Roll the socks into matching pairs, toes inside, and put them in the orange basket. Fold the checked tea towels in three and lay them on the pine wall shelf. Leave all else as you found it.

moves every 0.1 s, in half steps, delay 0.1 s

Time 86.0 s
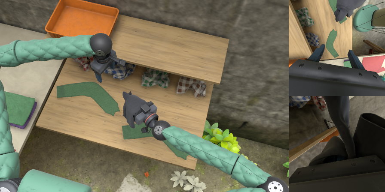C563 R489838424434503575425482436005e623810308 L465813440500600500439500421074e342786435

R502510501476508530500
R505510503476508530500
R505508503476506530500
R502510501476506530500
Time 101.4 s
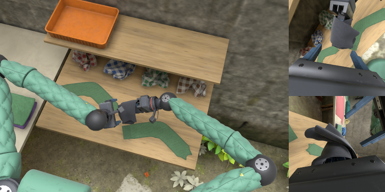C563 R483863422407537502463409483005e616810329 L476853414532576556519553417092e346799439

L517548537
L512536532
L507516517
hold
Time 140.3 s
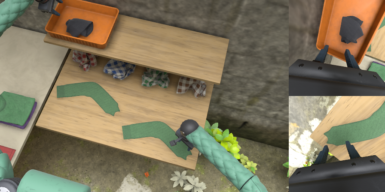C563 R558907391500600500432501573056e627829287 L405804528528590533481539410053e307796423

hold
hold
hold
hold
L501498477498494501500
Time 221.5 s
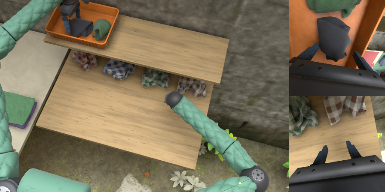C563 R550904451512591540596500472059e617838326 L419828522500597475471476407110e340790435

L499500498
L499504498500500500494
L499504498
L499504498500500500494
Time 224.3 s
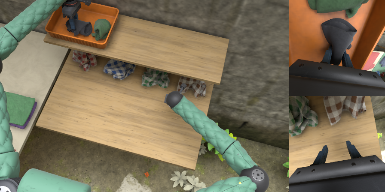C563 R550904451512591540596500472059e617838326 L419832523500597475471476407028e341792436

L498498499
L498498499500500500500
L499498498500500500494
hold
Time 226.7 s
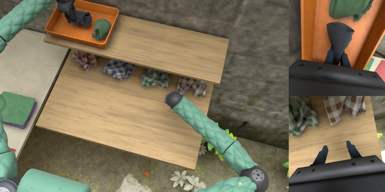C563 R550904451512591540596500472059e617838326 L420820531513599506473510404019e331788432

L499490525529496487500
L500492527529496487504e484512496
L502492527528498489500
L502492520524498490500
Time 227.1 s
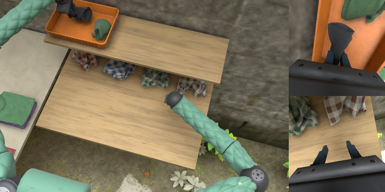C563 R550904451512591540596500472059e617838326 L420819537521594527477532408018e324790430

L500496515517498493500
L500496508509498495500
hold
L499496496502500499500
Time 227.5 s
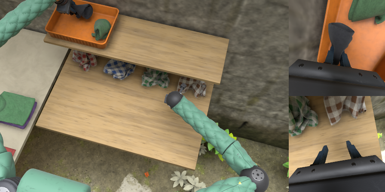C563 R550904451512591540596500472059e617838326 L420819540524590537480542411018e320791428

hold
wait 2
L499496498
hold
L502496499
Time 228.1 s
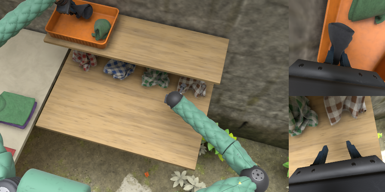C563 R550904451512591540596500472059e617838326 L420819540524590537480542411018e320791428

hold
hold
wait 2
L499508498502500501500
L500520500
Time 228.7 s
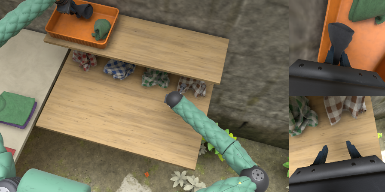C563 R550904451512591540596500472059e617838326 L420819540524590537480542411018e320791428

L498526501501500502500
L498524501501500504500
L498526501
L500522500501498504500e520508511
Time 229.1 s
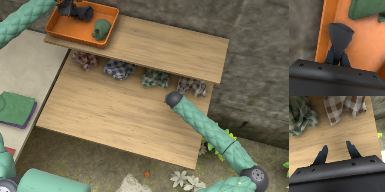C563 R550904451512591540596500472059e617838326 L420824541522590538479542412018e320793429

L498514499
hold
hold
hold
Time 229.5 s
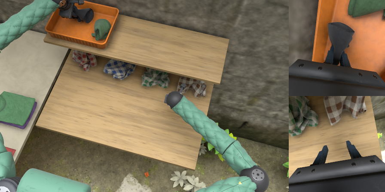C563 R550904451512591540596500472059e617838326 L420828541520590538479542412018e320793429

hold
L498500494
L497502490
L496504489
L496504489
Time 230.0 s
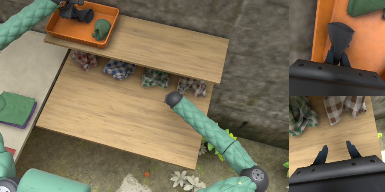C563 R550904451512591540596500472059e617838326 L420828540520590538479542412018e320794429

L498504488
L498504488
L496502489
L496502487
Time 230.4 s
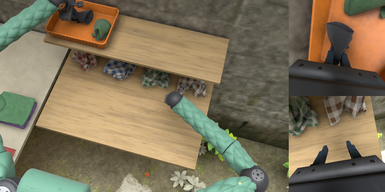C563 R550904451512591540596500472059e617838326 L419830538520590538479542412018e318794428

L496500487
L496500487
L494500487
L496500487
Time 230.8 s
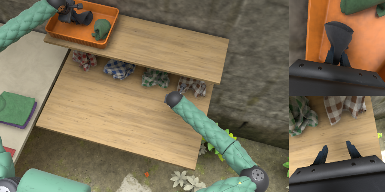C563 R550904451512591540596500472059e617838326 L419830536520590538479542412018e316795427

L496500487
L496500487501502502500
L496500487
L496498487
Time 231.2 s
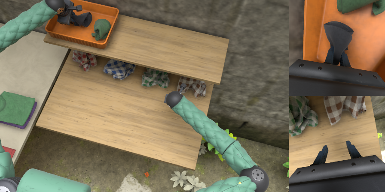C563 R550904451512591540596500472059e617838326 L418831534520590538479542412018e314795426

L496498487
L496498487
L496500487e507502504
L496498487e507502504
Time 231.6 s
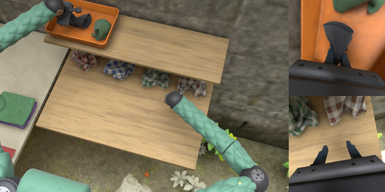C563 R550904451512591540596500472059e617838326 L417831532520590538478542412018e312796425

L496498489e510502505
hold
hold
hold
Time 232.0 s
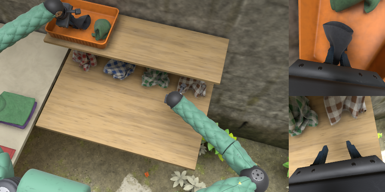C563 R550904451512591540596500472059e617838326 L417831530520590538478542412018e311795424

hold
L500498500502500499490
L500496500502500499510
L501496502
L501496502500500500516
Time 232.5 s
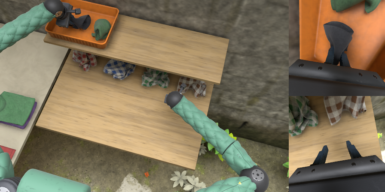C563 R550904451512591540596500472059e617838326 L417831530520590539478543412016e311795424

L501494502
L500492500501500502506
L501488496
L498486494500500500504
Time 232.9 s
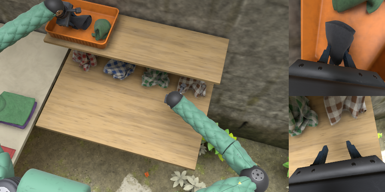C563 R550904451512591540596500472059e617838326 L417831531520590539478542412039e312795425

L496482495
L496478495500500500504
L496472493
L496468493500500500503
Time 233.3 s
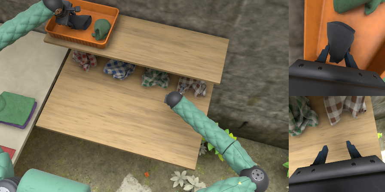C563 R550904451512591540596500472059e617838326 L417828531520590538478542412047e311794425

L493466492
L493466492500500500503
L491464490e511490503
L488460487500500500503e509486501
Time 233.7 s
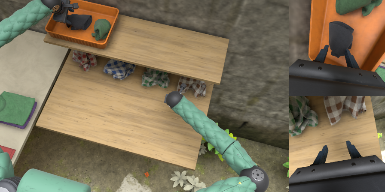C563 R550904451512591540596500472059e617838326 L415822529520590538478542412053e311792424

L483454484e504488499
L478452484500500500503e504490499
L476450484e501490496
L474448485
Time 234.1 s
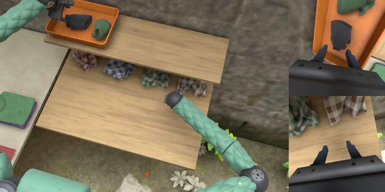C563 R550904451512591540596500472059e617838326 L412812527520590539478542412059e309788421

L476454484
L483466486
L491478492
hold
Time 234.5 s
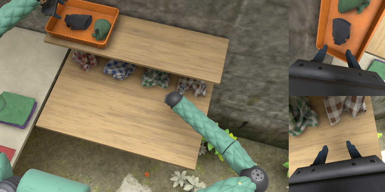C563 R550904451512591540596500472059e617838326 L407804524520590538478542412059e306786419

hold
hold
hold
Re494520508
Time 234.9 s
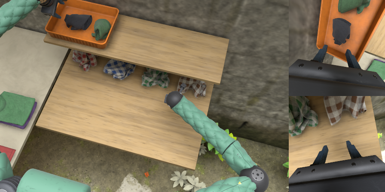C563 R550904451512591540596500472059e617838326 L407804524520590538478542412059e306786419

Re493540504
Re492550502
Re492548502
R499498498e490550503
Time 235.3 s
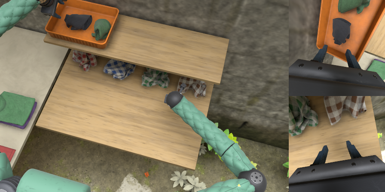C563 R550904451512591540596500472059e617844325 L407804524520590538478542412059e306786419

Re489552504
Re487554504 L499496496
Re487552504
Re485552505
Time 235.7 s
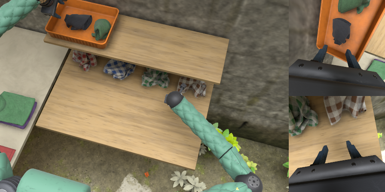C563 R550904451512591540596500472059e615853324 L407804524520590538478542412059e306786419

Re487542506
hold
hold
hold
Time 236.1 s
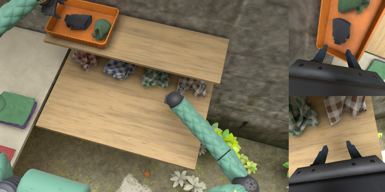C563 R550904451512591540596500472059e614860323 L407804524520590538478542412059e306786419

hold
R502502501501508504500 L500496479498502499500
R504508505500516506497 L499498456493502498500
R503516510497524511500 L497498434489502499500e488502493
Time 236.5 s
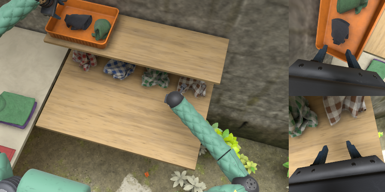C563 R550904451512591540595502468059e614861323 L407804522521591537478541412059e306786418

R504520513498530513500 L496500420487502498500e482500489
R505522515498534515500 L498500411486504496500e479504487
R507522515498534513496 L502502411484504496500
R507518517496534516500 L503502413482504497500
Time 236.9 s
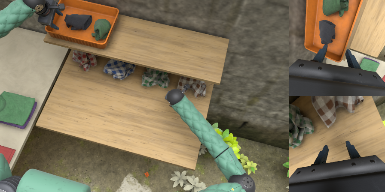C563 R551908454511593536587509451056e611864326 L407804508523593530477535409059e299786414

R506516519496534516500 L503504415483504499500
R505514517498534515500 L504506417485504498500e488506493
R505512517498534513496 L506506417484504496500e487506491
R507508517495534512500 L507508414483504491500e483514491
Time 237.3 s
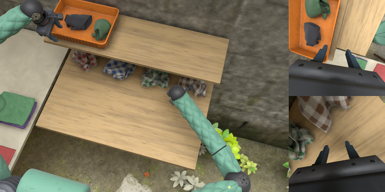C563 R553913459509595531568517429048e608868330 L408806489525595518475524406059e294788411

R505506517493534511500 L510512415481504485500e478526490
R506504521493536511500 L510520415480504481500e473530487
R506506521491536511500 L510528415479504479500
R508504520491534511500 L512534417481504479500
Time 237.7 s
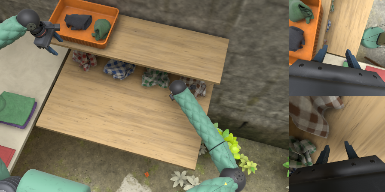C563 R554915463508597523546517413048e605871335 L410810471535593505474514404059e287792406

R506504519490534509497 L515538420482504481500
R508504519492534509500 L518544423482504481500
R506502519492534509500 L523546430482504481500e483534491
R508502519491536511500 L527550439481504479500e486536494
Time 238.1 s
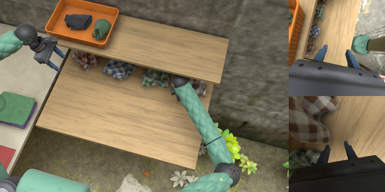C563 R555916468506599515522513403045e600873342 L413819456548587492473506404059e279800401

R506500519490534509500 L532550448482504476500e489538497
R510500518492534507500 L539556457485502471500e489544497
R508500519493534504500 L544564459488500468500e491546497
R507500517493534504500 L549574462490500467500e494554502
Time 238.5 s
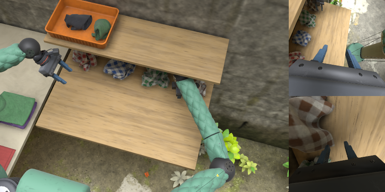C563 R557917472502600507496507400045e595875348 L420831446563576482472500404059e275808398

R505498515491532505500 L552578465492500467500e500552506
R506498513493526504500 L544568474492500473500
R505500509494520502500 L535552483494500479500
L522528489
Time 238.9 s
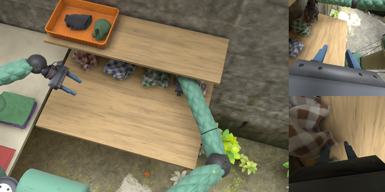C563 R558917476500600501475501403045e591875353 L429846440577560477472500404059e273817397

R501496498500504500500
hold
hold
hold
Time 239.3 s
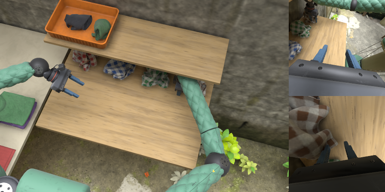C563 R558917476500600500472500404045e590875354 L431849439579557477472500404059e273820398

hold
R502498499
R504498499 L503498497
R506498498
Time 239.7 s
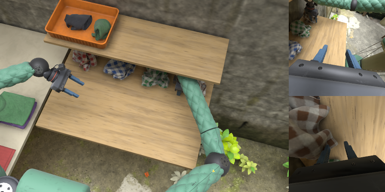C563 R558917476500600500472500404045e590875354 L431849439579557477472500404059e273820398

R503498497
hold
hold
R500504500
R501510502
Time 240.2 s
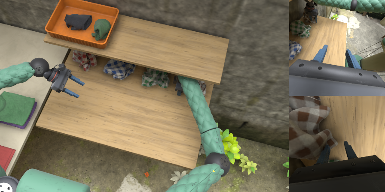C563 R558917476500600500472500404045e590875354 L431849439579557477472500404059e273820398

R501514502
R501512502
R500514500
R500512500
